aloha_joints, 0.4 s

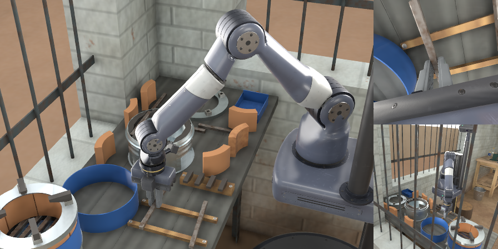R joints -38 52 79 0 48 129, 456 312 59, 1 0 -100, -100 0 -1, 12. Torso joints 487. Base. Camera -24 1280 1073, 30 -76 -57, -93 -35 -2
[-0.669, 0.914, 1.382, -0.005, 0.840, 2.243, 0.10, 0.487, 0.000, 0.000, 0.000]

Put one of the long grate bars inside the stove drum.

[-0.518, 0.717, 1.435, -0.005, 0.986, 2.092, 0.00, 0.487, 0.000, 0.000, 0.001]
